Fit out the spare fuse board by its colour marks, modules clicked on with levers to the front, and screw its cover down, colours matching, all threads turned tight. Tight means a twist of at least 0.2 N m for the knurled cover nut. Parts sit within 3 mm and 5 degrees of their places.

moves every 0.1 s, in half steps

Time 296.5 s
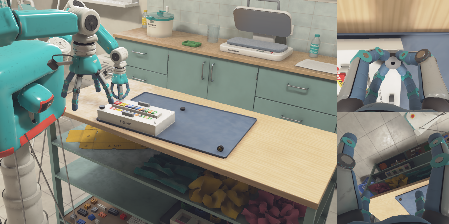C524 R451598491500600500527500596126t500427623i572500623m500572623r428500623e400546440 L453672677500600501486499599018t500515622i515500621m500484622r483500622e399571690

L498496499498618499500t500476483i468500475m500534473r535500472
L498496499500620500500t500477484i469500477m500533475r534500474
L499496497500620500500t500476483i469500475m500534473r535500472
L499496497500620500500t500475482i467500474m500535471r536500470e497502501
L498496499500618500500
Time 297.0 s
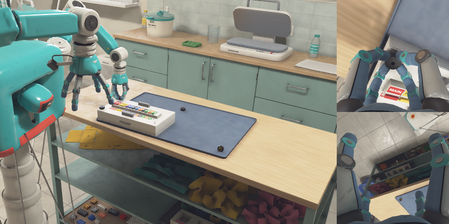C524 R451598491500600500527500596126t500427623i572500623m500572623r428500623e400546440 L453672677501600501583499555018t500515621i515500621m500484622r484500622e398571690

L498496499500618500500
L496496498500618500500
L496496498500620500500e495504502
L496496498500618500500
L496496498500618500500
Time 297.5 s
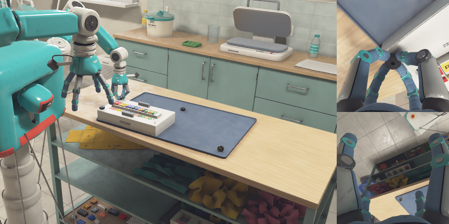C524 R451598491500600500527500596126t500427623i572500623m500572623r428500623e400546440 L453672677501600500586499449018t500515621i515500621m500484622r484500622e398572691

L496496498500618500500
L496496498500620500500e496504503
L496496498500620500500
L496496498500618500500
L496496498499618502500
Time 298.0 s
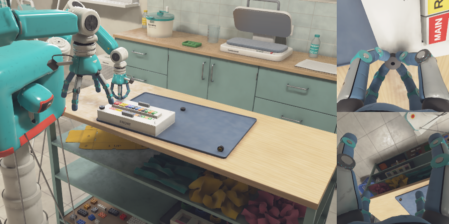C524 R451598491500600500527500596126t500427623i572500623m500572623r428500623e400545440 L453672677500600499492499400018t500515621i515500621m500484622r484500622e398572691

L497496501499618502500e499504502
L497496501500618500500
L497496501500620500500t500477484i469500477m500533475r533500474
L497496501500620500500t500484491i478500487m500524485r524500485
L497496501500618500500t500494497i492500496m500509496r509500496e495504502
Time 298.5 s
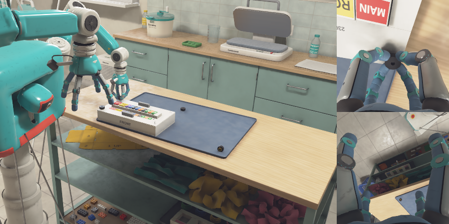C524 R451598491500600500527500596126t500427623i572500623m500572623r428500623e400546440 L453672677499600500407499464018t500515621i515500621m500484622r484500622e399572691

L498496499500610500500t500501500i501500500m500499500r499500500
L498498499500570500500t500502500i502500500m500498500r498500500
L498498499500518500500t500503500i503500500m500498500r498500500
L500498500500456500500t500504500i503500500m500497500r497500500
L499498502500406500500t500506501i506500501m500494500r494500500
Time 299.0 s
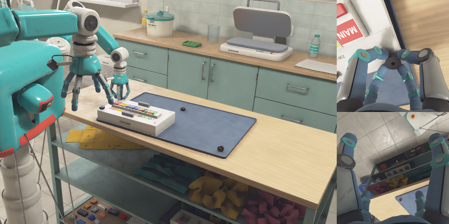C524 R451598491500600500527500596126t500427623i572500623m500572623r428500623e400546440 L453672677499600500400499501025t500519622i518500622m500481622r480500623e398573691

L499498502500386500500t500506501i506500501r494500500
L500496500500382500500i505500501e497502501
L498496499500382500500m500497501
L498498499500382500500i502500501
L498498499500382500500
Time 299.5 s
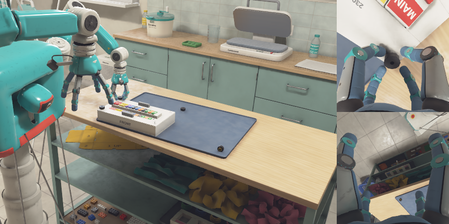C524 R451598491500600500527500596126t500427623i572500623m500572623r428500623e400546440 L453672677499600499453499412037t500525623i524500623m500475623r475500623e398572691

L500498500500380500500t500501500e497502501
L499498502500382500500i501500500
L499498502500382500500
L497498501500380500500
L500498500500382500500e497502501
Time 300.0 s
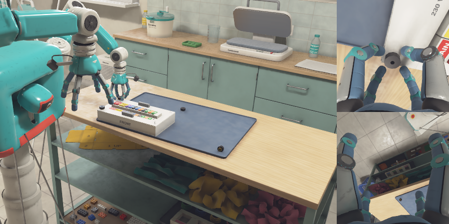C524 R451598491500600500527500596126t500427623i572500623m500572623r428500623e400546440 L453672677500600499560499420038t500526623i526500623m500474623r474500623e398572690

L500498500500382500500
L500496500500382500500
L498496499500380500500
L498498499500380500500e499502502
L499498502500382500500
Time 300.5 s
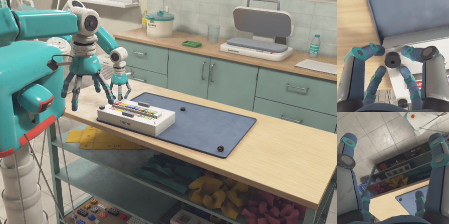C524 R451598491500600500527500596126t500427623i572500623m500572623r428500623e400546440 L453672677501600500598499519038t500526623i526500623m500474623r474500623e398572691

L499498502500382500500
L498498499500382500500
L498498499499382502500e502502501
L500498500499382502500
L500498500500382500500
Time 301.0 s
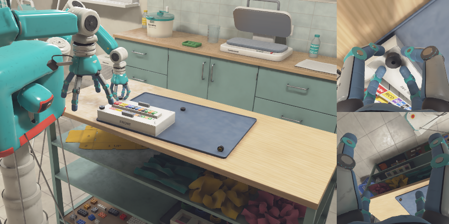C524 R451598491500600500527500596126t500427623i572500623m500572623r428500623e400545440 L453672677500600501526499596038t500526623i526500623m500474623r474500623e398571691

L498498499500380500500
L500498500500380500500t500497500i496500500m500505500r503500500e502504501
L499498502500382500500t500490500i490500500r510500500
L500498500500390500500i495500500m500506500
L498496499500430500500t500496500i495500500m500506500r504500500
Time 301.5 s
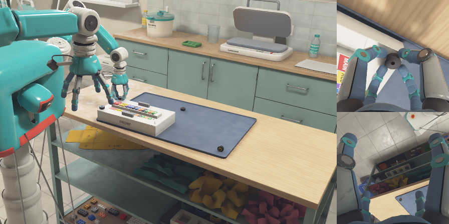C524 R451598491500600500527500596126t500427623i572500623m500572623r428500623e400546440 L453672677500600501426499567027t500518623i520500623m500478623r481500623e399571690

L500498500500474500500t500497500i496500500m500506500r504500500
Lt500494497i490500496m500509496r509500496
Lt500483491i476500486m500523486r524500486
L497498501500500500500t500481489i474500483m500525483r527500483
Lt500484491i478500487m500521487r523500486
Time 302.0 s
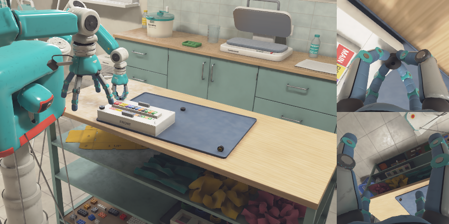C524 R451598491500600500527500596126t500427623i572500623m500572623r428500623e400546440 L453672677499600501419499558019t500516622i516500622m500484622r484500622e400571690

Lm500520488
hold
L498496499500524500500t500482489i475500484m500524484r526500483
L498496499500568500500t500481488i474500483m500525483r527500482
L498496499500600500500e495504502
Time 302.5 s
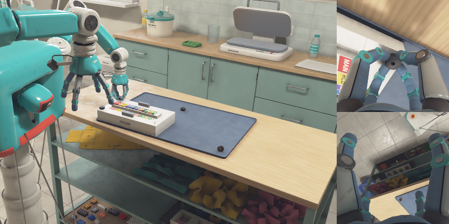C524 R451598491500600500527500596126t500427623i572500623m500572623r428500623e400546440 L453672677500600501442499582018t500516622i515500622m500484622r484500622e400571690

L498496499500610500500
L498496499500610500500
L498496499500610500500
L498496499500610500500
L498496499500610500500e495504502
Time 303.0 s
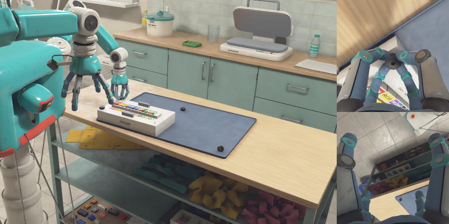C524 R451598491500600500527500596126t500427623i572500623m500572623r428500623e400546440 L453672677501600501541499591018t500516622i515500622m500484622r484500622e399571690

L498496499500610500500
L498496499500610500500t500478486i471500479m500528480r531500478
L498496499500610500500t500479486i472500480m500527481r530500479
L498496499500610500500t500478486i471500479m500528480r531500478e495504502
L498496499500612500500t500476483i468500475m500531476r533500474
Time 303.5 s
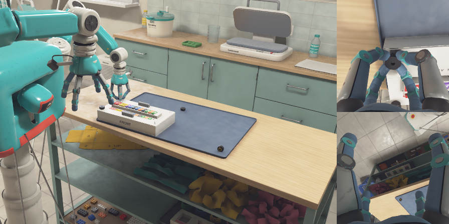C524 R451598491500600500527500596126t500427623i572500623m500572623r428500623e400546440 L453672677501600500599499510018t500516622i515500622m500484622r484500622e398572691

L498496499500610500500t500474481i465500471m500534473r536500470
L498496499500610500500
L498494499500610500500
L498494499500610500500t500476483i467500475m500531476r533500474e496504503
L498496499500612500500t500475482i466500473m500532474r534500472
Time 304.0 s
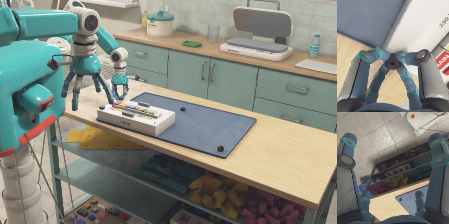C524 R452598491500600500527500596126t500427623i572500623m500572623r428500623e400546440 L453672677500600499559499419018t500515622i515500622m500484622r484500622e398572691

L498496499498612499500t500474481i465500471m500534473r536500470
L498494499500610500500
L498496499500594500500
L498496499500566500500
L498496499500468500500
